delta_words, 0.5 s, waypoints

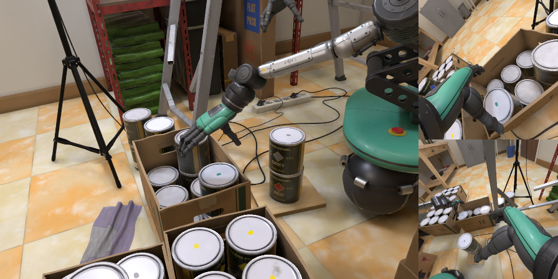R 226 248 1137, 4 65 -76, -100 8 2, 96, tips 15 -12 123, 21 106 124, 4 106 125, -13 107 122, -28 104 102. L -32 477 743, -3 100 0, 98 3 18, 96, tips 15 28 114, 21 -122 114, 4 -122 115, -13 -123 111, -29 -119 91. Camera 791, -4 52 86, 100 8 0

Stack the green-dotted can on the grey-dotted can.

R right 1 L right 6 down 28 near 59 cw 3 tipright 1t501500499i500500500m500500500l500500500
